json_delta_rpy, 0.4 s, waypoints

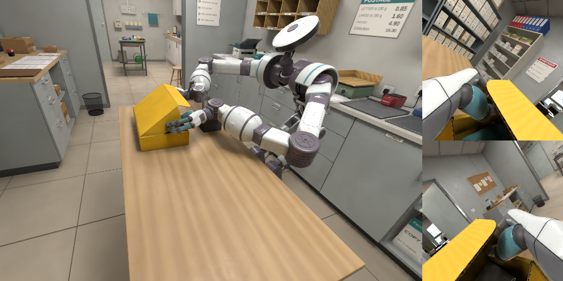R 897 -185 115, 92 27 -30, 32 -93 15, 1, tips 24 48 153, 27 71 154, 6 67 154. L 900 165 117, 93 -23 -28, -27 -96 -10, 0, tips 22 -50 152, 29 -68 154, 6 -68 154. Base. Camera 1072 952 525, -37 -77 -52, -92 39 7

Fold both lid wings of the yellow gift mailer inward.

{"right": {"position": {"x": 0.8, "y": 0.8, "z": -0.9}, "rotation": {"roll": 0.0, "pitch": 0.1, "yaw": 0.2}, "grip": 0.07, "thumb": {"thumb_x": -1.0, "thumb_y": -3.5, "thumb_z": -1.0}, "index": {"index_x": 0.0, "index_y": 2.9, "index_z": -1.0}, "middle": {"middle_x": 0.0, "middle_y": 4.2, "middle_z": -0.5}}, "left": {"position": {"x": 0.3, "y": 0.9, "z": -3.2}, "rotation": {"roll": 0.4, "pitch": 0.4, "yaw": -0.4}, "thumb": {"thumb_x": -2.0, "thumb_y": -32.1, "thumb_z": -16.1}, "index": {"index_x": -0.6, "index_y": 29.8, "index_z": -15.4}, "middle": {"middle_x": 0.1, "middle_y": 1.2, "middle_z": -0.5}}, "base": {"forward": 0.1, "left": -0.1, "turn_left": 0.0}}
